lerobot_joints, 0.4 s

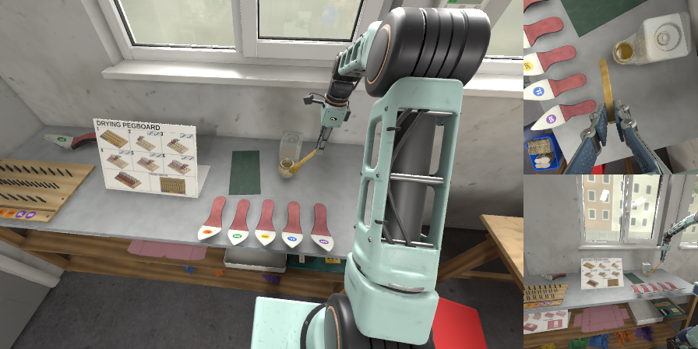R joints 2 38 -1 81 4 62 89, 599 -8 240, -1 6 -100, 100 -6 -1, 13. Torso joints 404. Base. Head 6 49. Camera -2 143 758, 66 7 -75, 10 -99 0
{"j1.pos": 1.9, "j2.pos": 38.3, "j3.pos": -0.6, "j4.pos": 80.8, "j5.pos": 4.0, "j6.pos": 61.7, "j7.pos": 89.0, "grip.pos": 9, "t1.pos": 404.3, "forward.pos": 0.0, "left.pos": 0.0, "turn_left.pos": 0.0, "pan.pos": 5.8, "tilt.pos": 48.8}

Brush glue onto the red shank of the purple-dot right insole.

{"j1.pos": 23.4, "j2.pos": 39.6, "j3.pos": 8.6, "j4.pos": 90.5, "j5.pos": 16.3, "j6.pos": 57.7, "j7.pos": 66.2, "grip.pos": 7, "t1.pos": 404.7, "forward.pos": 0.0, "left.pos": 0.1, "turn_left.pos": 0.0, "pan.pos": 5.6, "tilt.pos": 48.7}
